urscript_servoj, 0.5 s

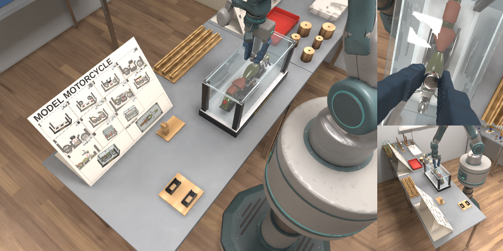R joints 26 28 127 0 28 64, 405 -180 966, -3 1 -100, 100 0 -3, 25. Torso joints 267. Base. Camera 71 545 1706, 36 -42 -83, -78 -63 -2
servoj([0.4471, 0.4806, 2.2086, -0.0028, 0.4819, 1.1252])
rq_move(185)
set_torso([0.267])
set_base([0.000, 0.000, 0.0000])

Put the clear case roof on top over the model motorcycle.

servoj([0.4472, 0.4873, 2.2085, -0.0019, 0.4760, 1.1243])
rq_move(155)
set_base([0.000, 0.000, 0.0001])
